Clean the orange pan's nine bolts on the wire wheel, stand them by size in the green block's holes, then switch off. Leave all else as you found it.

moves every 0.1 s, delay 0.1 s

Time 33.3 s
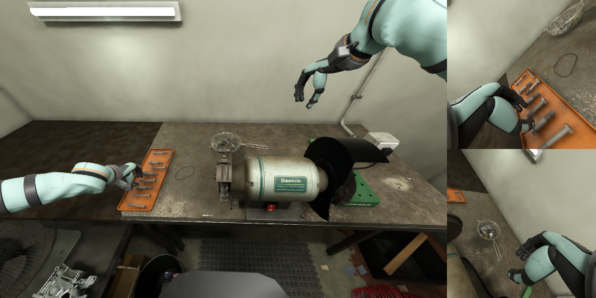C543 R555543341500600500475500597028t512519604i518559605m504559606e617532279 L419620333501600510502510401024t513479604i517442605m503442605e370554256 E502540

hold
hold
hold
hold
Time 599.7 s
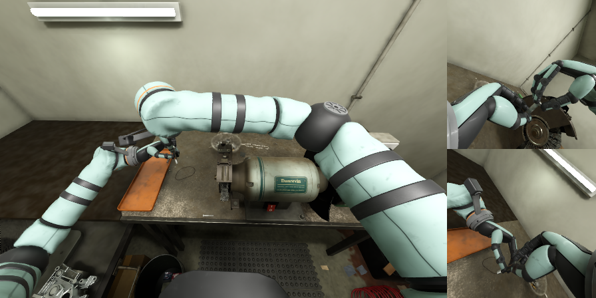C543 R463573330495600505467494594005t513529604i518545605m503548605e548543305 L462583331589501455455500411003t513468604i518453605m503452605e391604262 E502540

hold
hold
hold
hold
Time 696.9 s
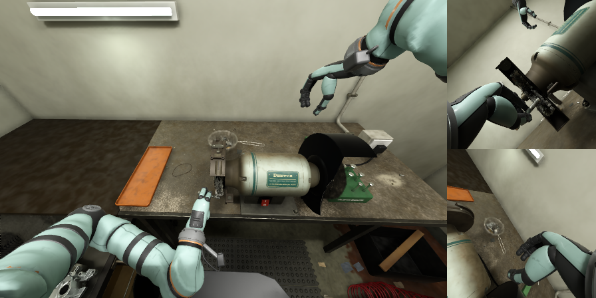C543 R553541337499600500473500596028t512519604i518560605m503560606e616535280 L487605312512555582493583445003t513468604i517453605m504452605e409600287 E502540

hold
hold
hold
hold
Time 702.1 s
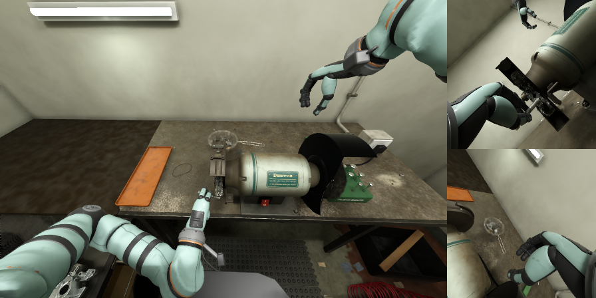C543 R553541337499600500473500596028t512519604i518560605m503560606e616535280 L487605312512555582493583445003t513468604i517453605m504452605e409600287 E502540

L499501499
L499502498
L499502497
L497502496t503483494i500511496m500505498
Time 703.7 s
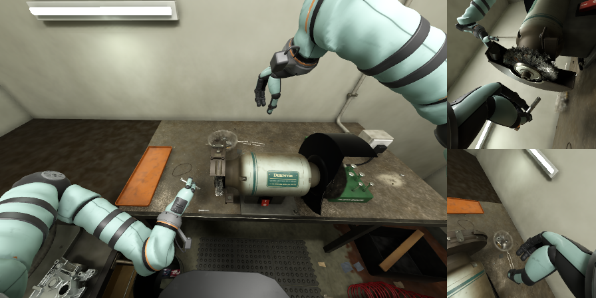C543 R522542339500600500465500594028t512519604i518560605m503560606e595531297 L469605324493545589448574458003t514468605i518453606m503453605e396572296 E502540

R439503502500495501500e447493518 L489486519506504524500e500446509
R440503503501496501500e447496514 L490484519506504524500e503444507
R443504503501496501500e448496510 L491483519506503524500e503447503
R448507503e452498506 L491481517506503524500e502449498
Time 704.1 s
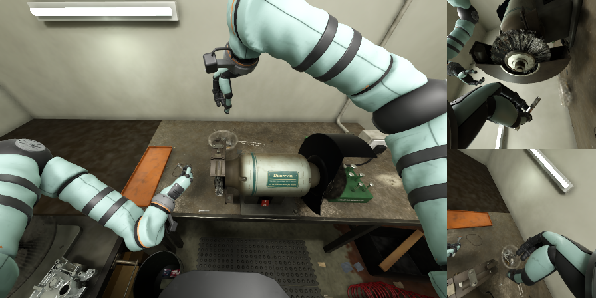C543 R495543341501600499459501591028t512519604i518560605m503560606e572529306 L464599333485532594421553469003t514468605i519453606m503453605e397552300 E502540

R454510504 L491480516506504524500e498454491
R461514505 L491480515506504524500e491460485
R466518506 L491480515506504524500e489463482
R469520506501501501500 L491482513505504522500e490469481
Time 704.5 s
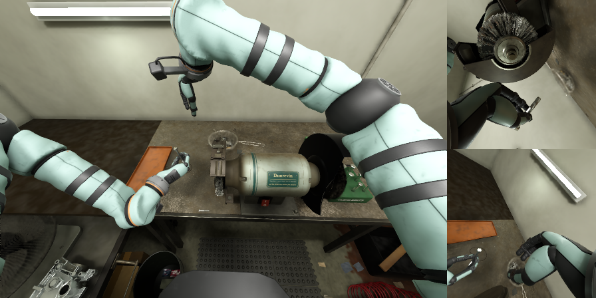C543 R475546343500600499457501590028t512519604i518560605m503560606e554530308 L461590341481516597405523478003t514468605i519453606m503453605e396535298 E502540

R471518506501502501500 L492484510505503518500e489474482
R473517505501502500500 L495488506504502513500e490482485
R476516505 L497492502502501508500e493487488
R483512504500501501500 L498496500501500504500e496490492
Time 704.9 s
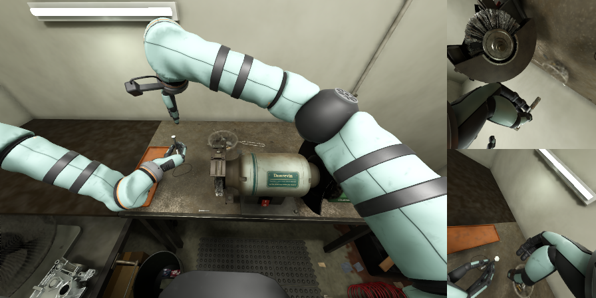C543 R462554346501600500459500591028t512519604i518560605m503560606e541534307 L458582346483504599401497483003t514468605i519453606m503453605e392527292 E502540

R490507502
R496504500
hold
hold
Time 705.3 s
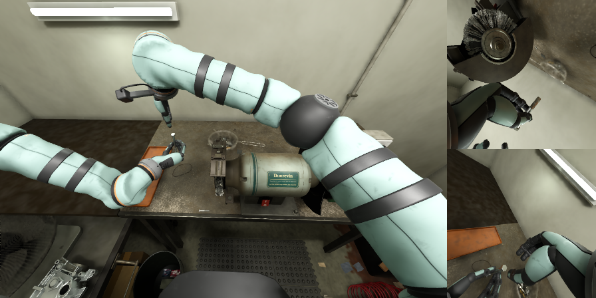C543 R457558347500600500460500591028t512519604i518560605m503560606e536536306 L457581346483502599402493483003t514468605i519453606m503453605e391526291 E502540

hold
hold
hold
L501501499
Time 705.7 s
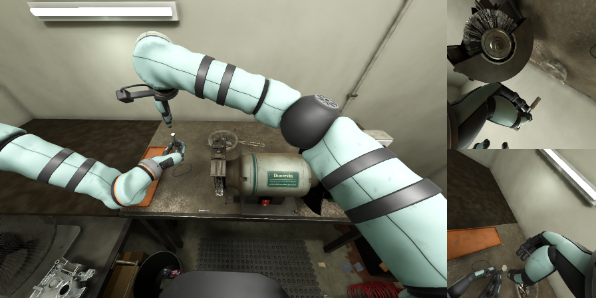C543 R457558347500600500460500591028t512519604i518560605m503560606e536536306 L457581346483502599402494483003t514468605i519453606m503453605e391526291 E502540

hold
hold
hold
hold
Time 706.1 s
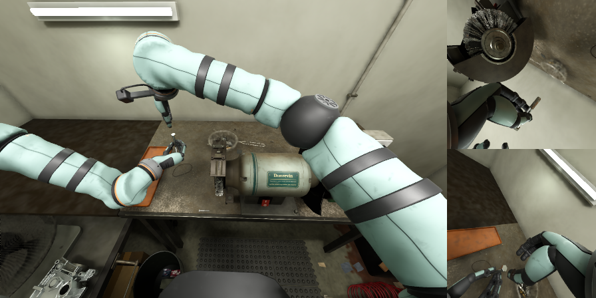C543 R457558347500600500460500591028t512519604i518560605m503560606e536536306 L457581346483502599402494483003t514468605i519453606m503453605e392526291 E502540

Lt501484494i498512495m500504499
hold
hold
hold
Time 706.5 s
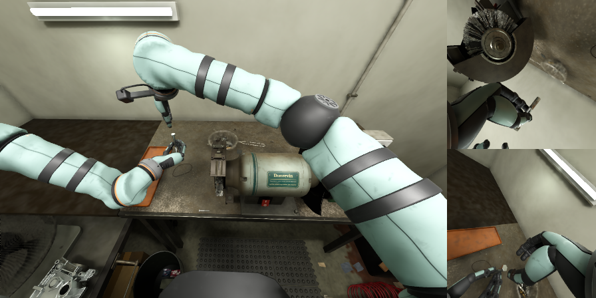C543 R457558347500600500460500591028t512519604i518560605m503560606e536536306 L457581346483502599402494483003t513468605i517453606m503453605e392526291 E502540

hold
hold
hold
hold
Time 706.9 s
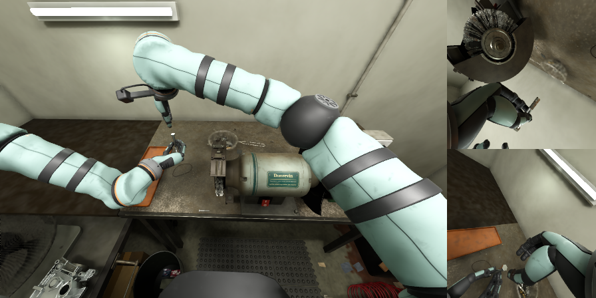C543 R457558347500600500460500591028t512519604i518560605m503560606e536536306 L457581346483502599402494483003t513468605i517453606m503453605e392526291 E502540

hold
hold
hold
hold
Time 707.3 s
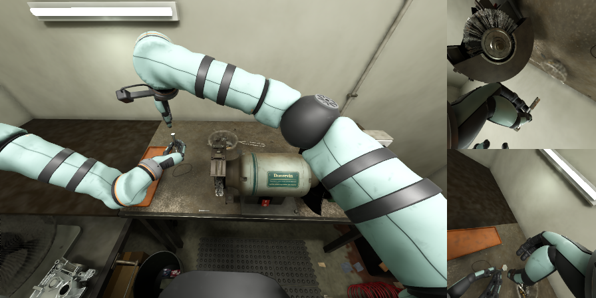C543 R457558347500600500460500591028t512519604i518560605m503560606e536536306 L457581346483502599402494483003t513468605i517453606m503453605e392526291 E502540

hold
hold
hold
hold
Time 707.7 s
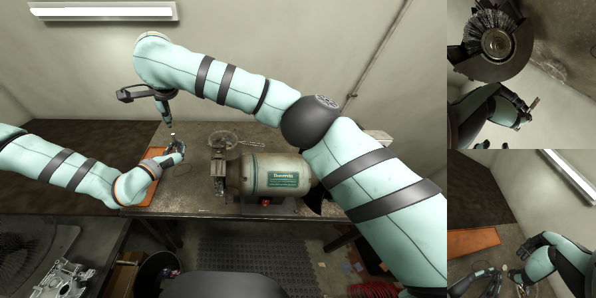C543 R457558347500600500460500591028t512519604i518560605m503560606e536536306 L457581346483502599402494483003t513468605i517453606m503453605e392526291 E502540

hold
hold
hold
hold
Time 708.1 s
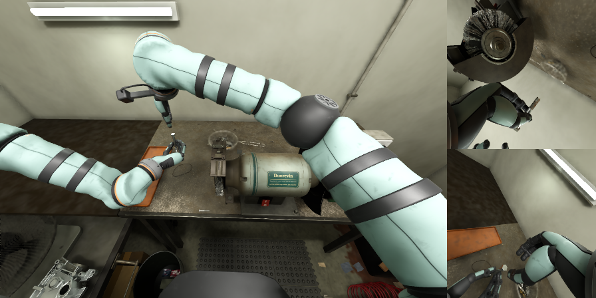C543 R457558347500600500460500591028t512519604i518560605m503560606e536536306 L457581346483502599402494483003t513468605i517453606m503453605e392526291 E502540

hold
hold
hold
hold
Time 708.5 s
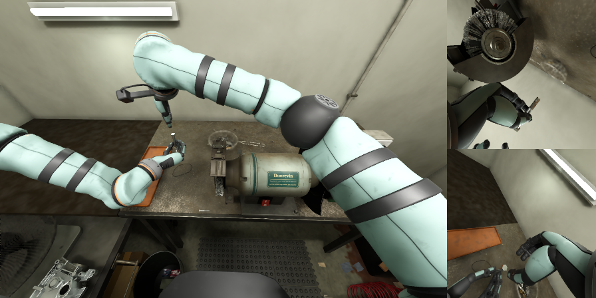C543 R457558347500600500460500591028t512519604i518560605m503560606e536536306 L457581346483502599402494483003t513468605i517453606m503453605e392526291 E502540

R500504500499503500500
R500509501497507500500
R501515503493512499500
R501520504491515499500
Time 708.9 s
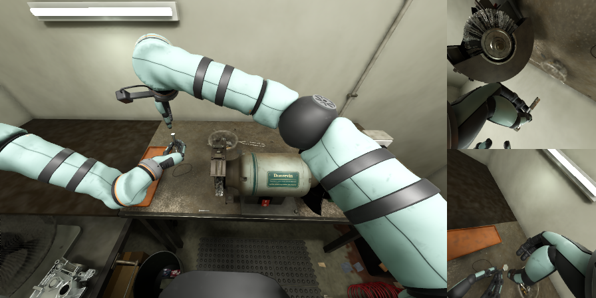C543 R457559348500600497464502593028t512519604i518560605m503560606e535536305 L457581346483502599402494483003t513468605i517453606m503453605e391526291 E502540

R500520504492514500500
R500519502494511500500 L501501499500501500500
R501515499497506499500 Lt500484494i500513495
R501511498
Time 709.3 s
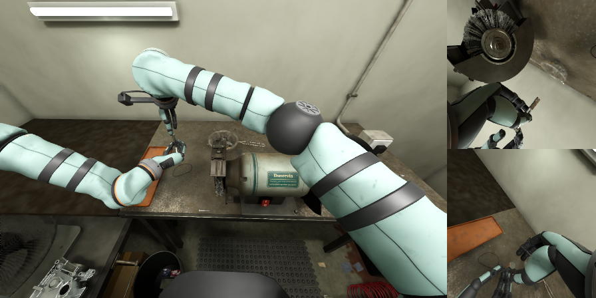C543 R457568350499599485484515598028t512519604i518560605m503560606e529538303 L458581346484502599401494484003t513468605i517453606m503453605e392526291 E502540

R500508498500501500500
R501505498
R501503498
hold
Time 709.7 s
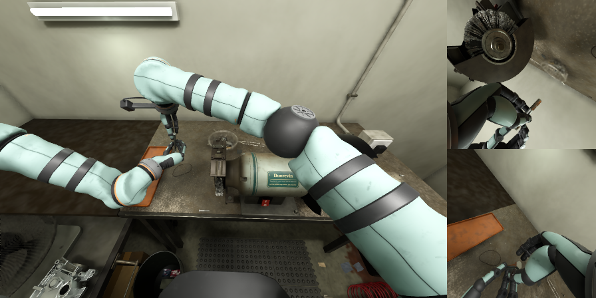C543 R457571349499599484486516598028t512519604i518560605m503560606e529540304 L458581346484503599401494484003t511468605i518454606m503452605e391526291 E502540

Lt503483493i499511495m500505497
hold
hold
hold
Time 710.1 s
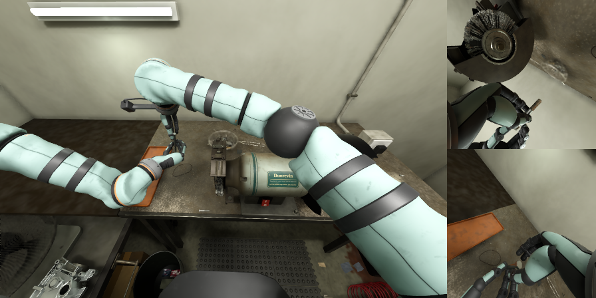C543 R457571349499599484486515598028t512519604i518560605m503560606e529540304 L458581346484503599401494484003t512468605i517453605m503453605e392526291 E502540

hold
R500500498
hold
hold
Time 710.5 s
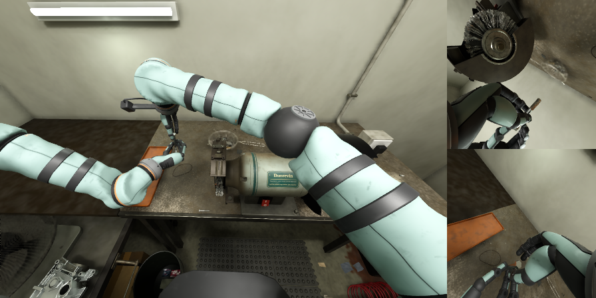C543 R457571349499599484486515598028t512519604i518560605m503560606e529540304 L458581346484503599401494484003t512468605i517453605m502453605e392526291 E502540

hold
hold
Rt501501500m500498499
Rt501505500i500496500m500494499
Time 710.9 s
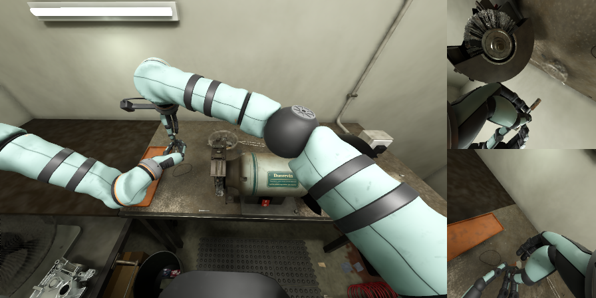C543 R457571349499599484486515598028t512519604i518560605m503560606e529540304 L458581346484503599401494484003t512468605i517453605m502453605e392526291 E502540

hold
Rt500505500i500496500m500495500
Rt500504500i500496500m500496500
Rt500504500i500496500m500496500
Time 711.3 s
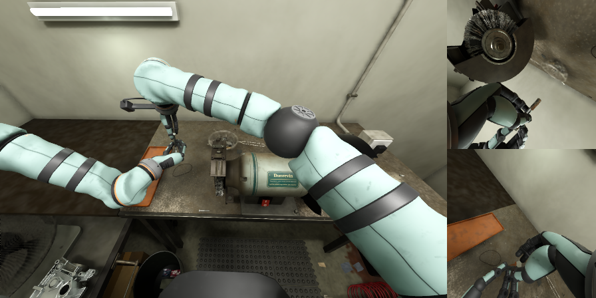C543 R457571349499599484486515598019t513524604i518556605m503554605e529540304 L458581346484503599401494484003t512468605i517453605m502453605e392526291 E502540

Rt500504500i500496500m500495500
Rt500504500i500496500m500495500
Rt500505500i500496500m500495500
Rt500499500i500495500m500501500
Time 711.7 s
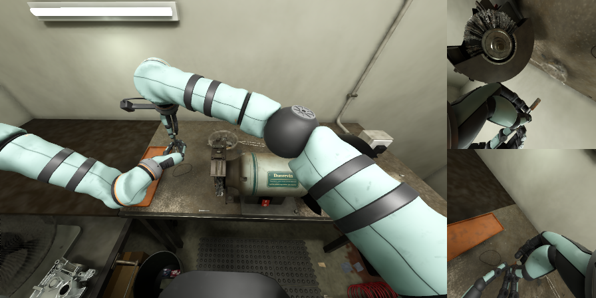C543 R457571349499599484486515598011t513527605i518552605m503550605e529540304 L458581346484503599401494484003t512468605i517453605m502453605e392526291 E502540

Ri500495500
Ri500495500
Ri500495500
Rt500503499i500498499m501499499
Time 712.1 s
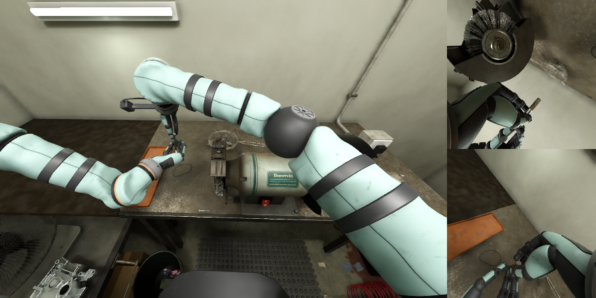C543 R457571349499599484486515598010t513526605i518547606m503551605e529540304 L458581346484503599401494484003t512468605i517453605m502453604e392526291 E502540

Rt500508498i500497498m501497499
hold
hold
Rt500507498i499497499m500497499
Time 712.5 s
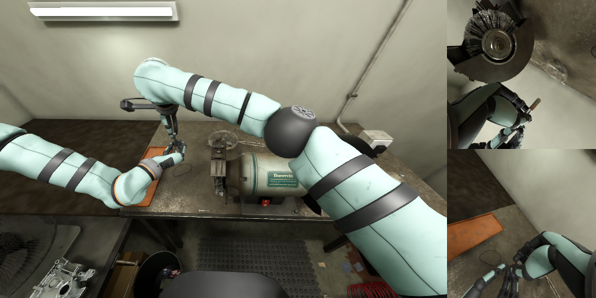C543 R457571349499599484486515598006t513529604i518545605m504550605e529540304 L458581346484502599401494484003t512468605i517453605m502453605e392526291 E502540

Rt501508498i499496499m500496499
Rm500496498
Rt501508498i500495498m500495498
hold
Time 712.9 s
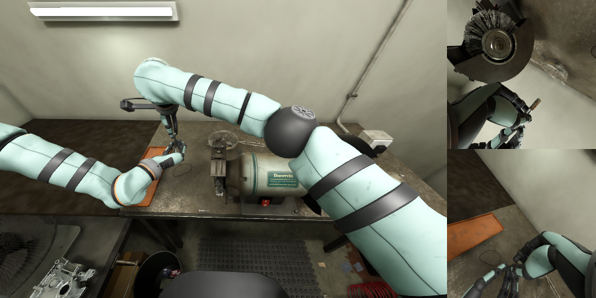C543 R457571349499599484486515598006t513529604i517544605m504550605e529540304 L458581346484503599401494484003t512468605i517453605m502452605e392526291 E502540

hold
hold
Ri499498499
hold
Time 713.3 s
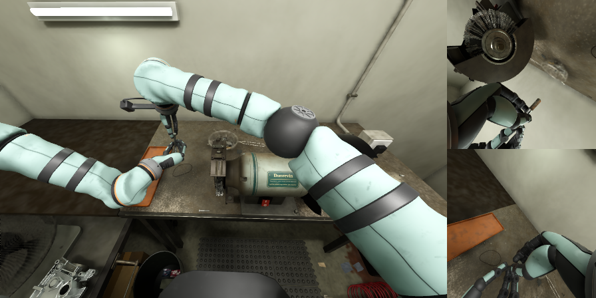C543 R457571349499599484486515598005t513529604i518543604m504550605e529540304 L458581346484503599401494484003t512468605i517453605m502452605e392526291 E502540

hold
hold
hold
hold
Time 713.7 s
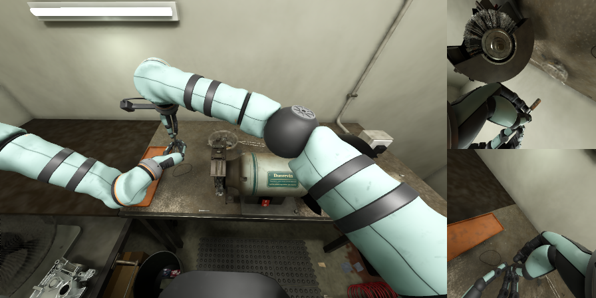C543 R457571349499599484486515598005t513529604i517544604m503550605e529540304 L458581346484503599401494484003t512468605i517453605m502452605e392526291 E502540

hold
Rt500509497i500497499m500495498
hold
Ri500496499
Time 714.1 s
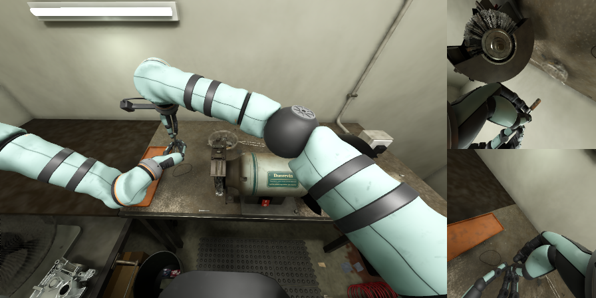C543 R457571349499599484486515598005t513529604i517544604m503550605e529540304 L458581346484503599401494484003t512468605i517453605m502452605e392526291 E502540

Rm500494497
hold
hold
hold
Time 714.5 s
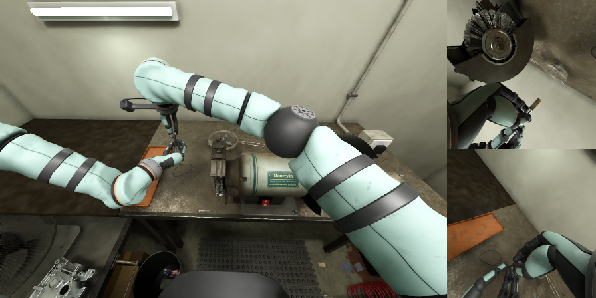C543 R457571349499599484486515598004t513530604i517543605m503550605e529540304 L458581346484503599401494484003t512468605i517453605m502452605e392526291 E502540

hold
hold
hold
hold
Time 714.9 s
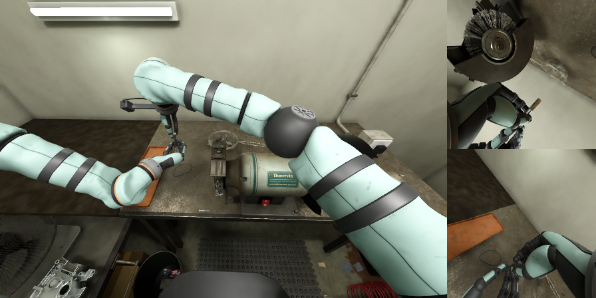C543 R457571349499599484486515598004t513530604i517543605m503550605e529540304 L458581346484503599401494484003t512468605i517453605m502452605e392526291 E502540

hold
hold
hold
hold
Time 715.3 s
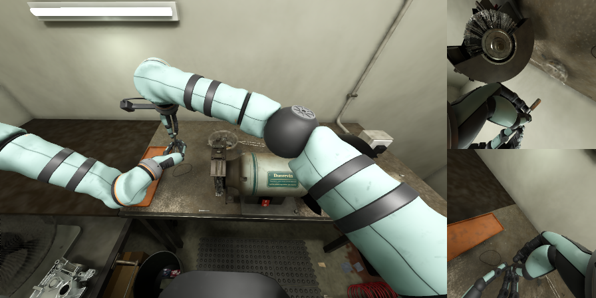C543 R457571349499599484486515598004t513530604i517543605m503550605e529540304 L458581346484503599401494484003t512468605i517453605m502452605e392526291 E502540

hold
hold
hold
hold
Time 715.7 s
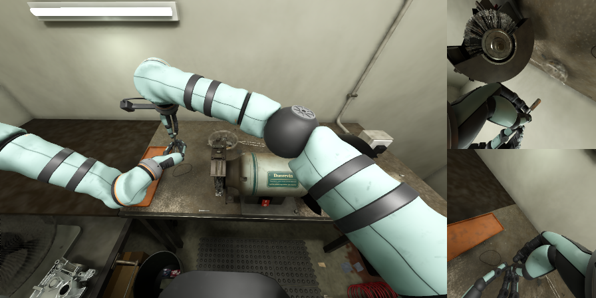C543 R457571349499599484486515598004t513530604i517543605m503550605e529540304 L458581346484503599401494484003t512468605i517453605m502452605e392526291 E502540

hold
Rt499509497i500498499m501494497
hold
hold
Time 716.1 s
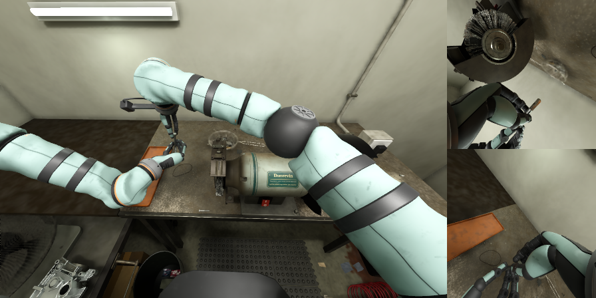C543 R457571349499599484486515598004t513530604i518543605m503550605e529540304 L458581346484503599401494484003t512468605i517453605m502452605e392526291 E502540

Rt500508497i500498499
hold
hold
hold
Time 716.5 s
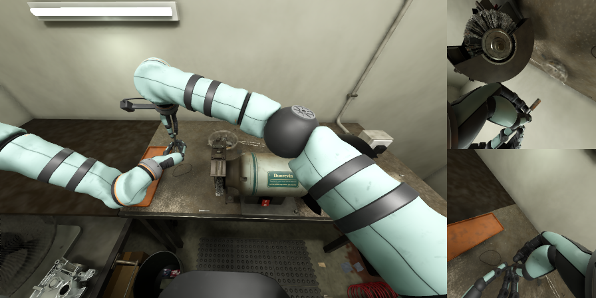C543 R457571349499599484486515598005t513530604i518544604m503550605e529540304 L458581346484503599401494484003t512468605i517453605m502452605e392526291 E502540

hold
Lt504483494m501504499
hold
hold
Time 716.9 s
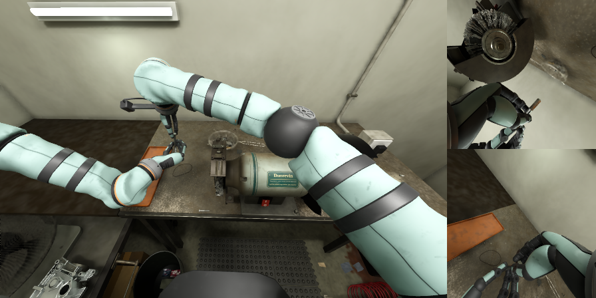C543 R457571349499599484486515598005t513529604i518544604m503550605e529540304 L458581346484502599401494484003t512468605i517453605m503452605e392526291 E502540

L500501499
hold
hold
hold
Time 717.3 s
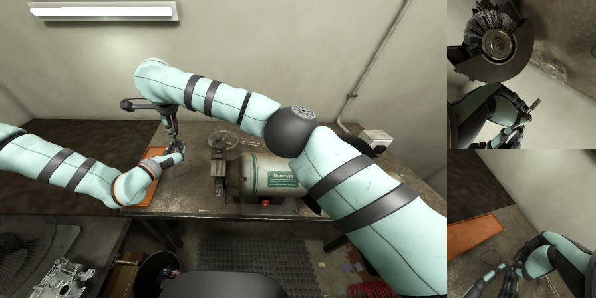C543 R457571349499599484486515598005t513530604i518544604m503550605e529540304 L458581346484502599401494484003t512468605i517453605m503452605e391526291 E502540

hold
Lm500505498
hold
hold
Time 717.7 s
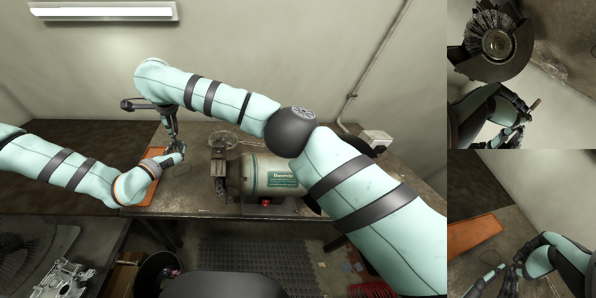C543 R457571349499599484486515598005t513530604i518544604m503550605e529540304 L458581346484502599401494484003t512468605i517453605m503452605e391526291 E502540

hold
hold
hold
hold
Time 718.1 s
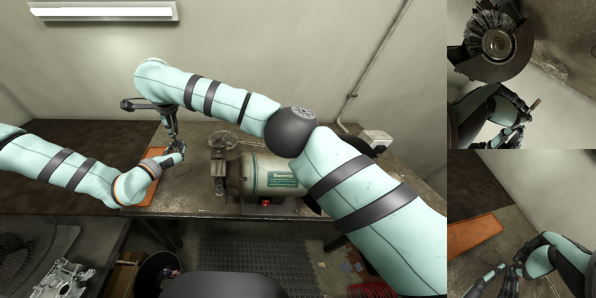C543 R457571349499599484486515598005t513530604i518544604m503550605e529540304 L458581346484502599401494484003t512468605i517453605m503452605e391526291 E502540

hold
hold
hold
hold
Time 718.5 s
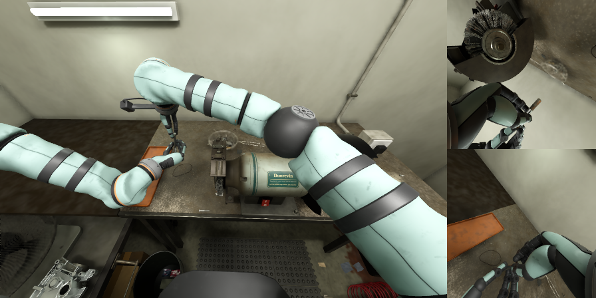C543 R457571349499599484486515598005t513530604i518544604m503550605e529540304 L458581346484502599401494484003t512468605i517453605m503452605e392526291 E502540

hold
hold
hold
hold
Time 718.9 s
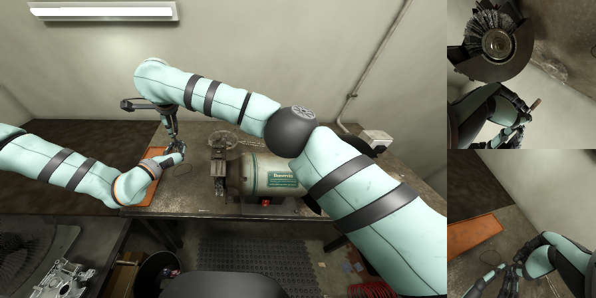C543 R457571349499599484486515598005t513530604i518544604m503550605e529540304 L458581346484502599401494484003t512468605i517453605m503452605e392526291 E502540

hold
Rt501508498
hold
hold
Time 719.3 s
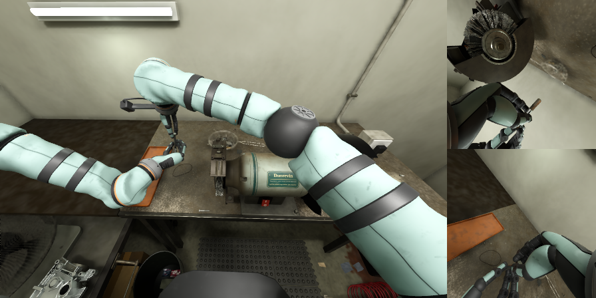C543 R457571349499599484486515598005t513530604i518544604m503550605e529540304 L458581346484502599401494484003t512468605i517453605m503452605e391526291 E502540

hold
hold
hold
hold
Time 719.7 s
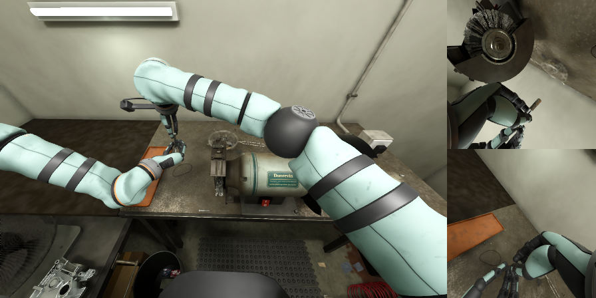C543 R457571349499599484486515598005t513530604i518544604m503550605e529540304 L458581346484502599401494484003t512468605i517453605m503452605e392526291 E502540

hold
hold
hold
hold
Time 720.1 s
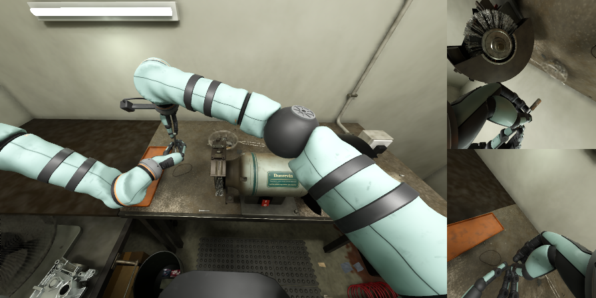C543 R457571349499599484486515598005t513530604i518544604m503550605e529540304 L458581346484502599401494484003t512468605i517453605m503452605e392526291 E502540

hold
hold
hold
hold
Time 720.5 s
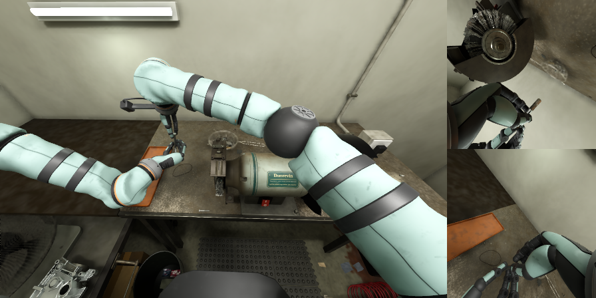C543 R457571349499599484486515598005t513530604i518544604m503550605e529540304 L458581346484502599401494484003t512468605i517453605m503452605e392526291 E502540

hold
hold
hold
hold
